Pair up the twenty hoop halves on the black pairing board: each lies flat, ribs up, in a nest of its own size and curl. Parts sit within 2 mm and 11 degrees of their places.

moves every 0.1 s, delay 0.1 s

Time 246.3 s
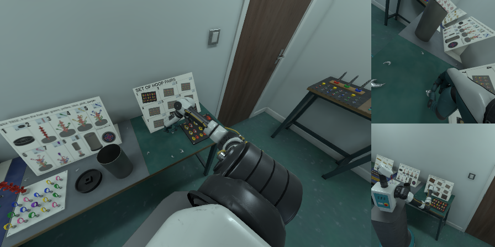C547 R479655377499600500403499476000t517537606i519553608m507544567r490541560l478540554e550608322 E452547

R551496517500498500500
R551496517500498500500
R551497517500498499500
R548499517500498499500
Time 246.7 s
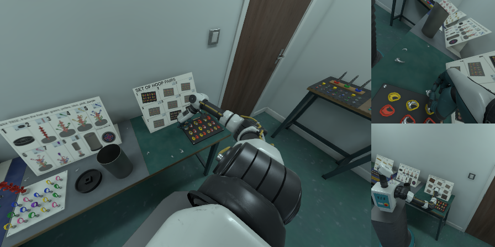C547 R497654383499600500404499474000t517537606i519553608m507544567r490541560l478540554e564595327 E452547

R544502515
R535505511499499500500
R526507507499499500500
R515506504500499500500
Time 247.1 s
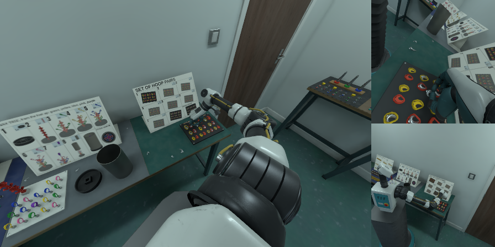C547 R517655391500600500404499471000t517537606i519553608m507544567r490541560l478540554e567588329 E452547

R508504502
hold
hold
hold
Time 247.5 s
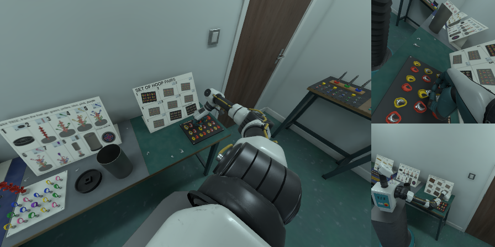C547 R522658392499600499404499471000t517537606i519553608m507544567r490541560l478540554e565589329 E452547

hold
Rt501502500i501498498m500500501
hold
hold
R501503496501501500500
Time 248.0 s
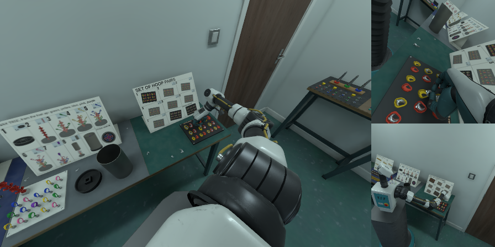C547 R522658392499600499404499471000t518537607i519552608m507544568r490541560l478540554e565589329 E452547

R502507494501502499500
R502508494501503499500t500502499i500498499
R501507495500503500500
R500505497
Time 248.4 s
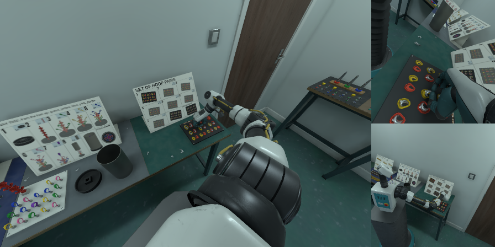C547 R523660391500600500404500473000t518537607i520552607m507544568r490541560l478540554e567589328 E452547

R499503498
R499501499
hold
hold
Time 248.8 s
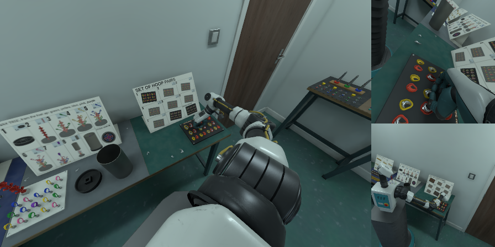C547 R523663391500600500403500474000t518537607i519552607m507544568r490541560l478540554e567590327 E452547

hold
Rt500501500i500499500
Rt500499500i500501500
Rt500496500i500503500
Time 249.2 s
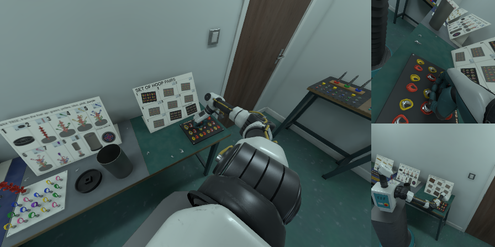C547 R523663391500600500403500474000t518537607i519552607m507544568r490541560l478540554e567590327 E452547

Rt500494500i499506500
Rt500493501i499509500m500500503r500500502l500500502
Rt500494501m500500504r500498503
Rt500495501i499503501m500500505r500498503
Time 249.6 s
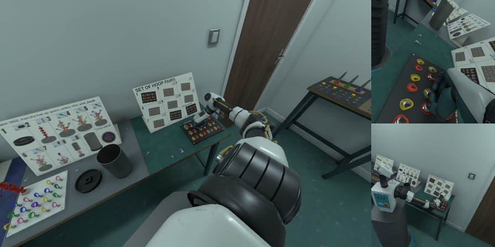C547 R523663391500600500403500474002t518533606i519558607m507544569r490541560l478540555e567590327 E452547

Rr500499503l500500502
hold
hold
R500496499t500496500i500502499r500500502l501500501
R500493499
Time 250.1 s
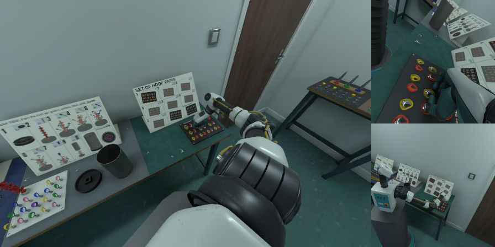C547 R523663391500600500403500474007t518530606i518561608m507544573r490540564l478540558e567590327 E452547

R499489499t500499500i500502500r500501501l500500501
R497485497t500503500
R491483494501501500500t500504499m500500501l500499501
R483485488500503500500t500503500
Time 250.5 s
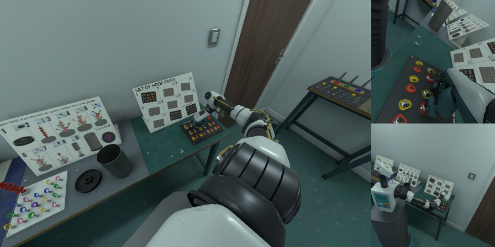C547 R523659391500600500403500474011t518528607i518563608m507544574r490540566l478540559e569587328 E452547

R471488481500504500500
R461491475500505500500
R454494471500506500500
R450496469500507500500
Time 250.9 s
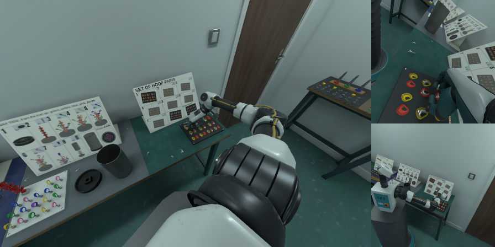C547 R512655384500600500402500479008t518530607i518563608m507544574r490540566l479539559e573581327 E452547

R449497468500507500500
R448498468500507501500
R448498469500507501500
R449498469500507500500
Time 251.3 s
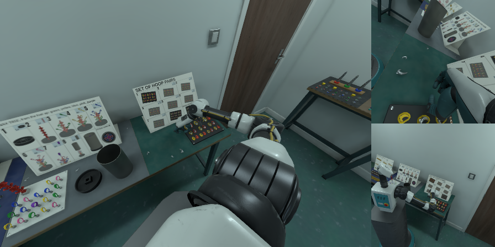C547 R495654374501600500401501487008t518530607i518563608m507544574r490540566l479539559e572592322 E452547

R448497469500508500500
R448497469500508500500
R449498469501507500500
R449499469501507500500
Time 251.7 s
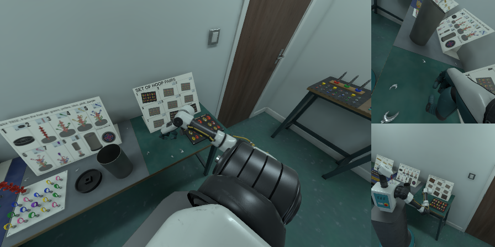C547 R472654360500600500400500499008t518530607i518563608m507544574r490540566l479539559e555615311 E452547

R451501470500507500500
R455502472500506500500
R464506477500505499500
R473509483501504499500
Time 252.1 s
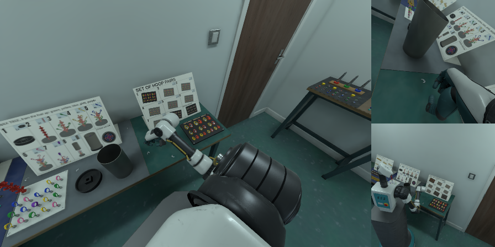C547 R455654350500600500400500508008t518530607i518563608m507544574r490540566l479539559e529630294 E452547

R485509490501502500500
R493506495
R498503498
hold
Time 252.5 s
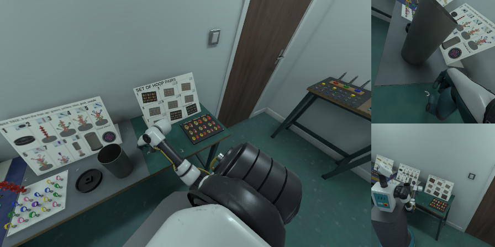C547 R445658344500600500401500512008t518530607i518563608m507544574r490540566l479539559e518632286 E452547

R499499499500501500500
hold
R499498499500500500500
R500498499
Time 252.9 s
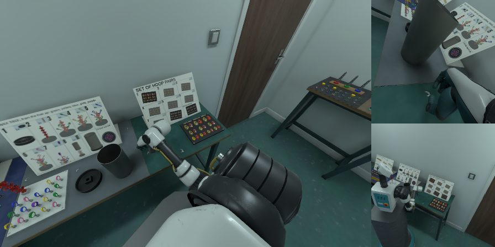C547 R445658344500600500401500513008t518530607i518563608m507544574r490540566l479539559e517632285 E452547

hold
hold
hold
R498505500
R498512502500499500500
